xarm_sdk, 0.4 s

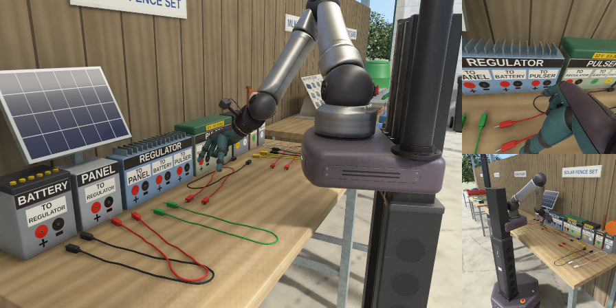R 428 -123 101, 33 34 -88, 70 -72 -1, 72, tips 15 -12 123, 15 106 124, 6 44 74, -10 40 66, -21 39 60. Base. Camera 169 884 425, 18 -94 -27, -98 -19 0
arm.set_servo_cartesian([428.2, -123.0, 101.0, -179.4, -28.2, 44.0])
arm.set_gripper_position(636)
arm.move_thumb(15.1, -12.3, 123.0)
arm.move_index(15.3, 105.6, 123.7)
arm.move_middle(6.1, 43.5, 74.4)
arm.move_ring(-9.6, 39.9, 66.2)
arm.move_little(-21.0, 39.4, 59.9)
base.move(0.0, 0.0, 0.0)

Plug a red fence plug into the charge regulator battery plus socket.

arm.set_servo_cartesian([439.9, -97.5, 114.1, -179.9, -34.7, 39.9])
arm.set_gripper_position(635)
arm.move_thumb(14.9, -12.0, 123.1)
arm.move_index(15.4, 105.7, 124.1)
arm.move_middle(6.3, 43.2, 75.0)
arm.move_ring(-9.4, 40.2, 67.0)
arm.move_little(-20.8, 39.5, 59.9)
base.move(-0.1, 0.1, 0.0)
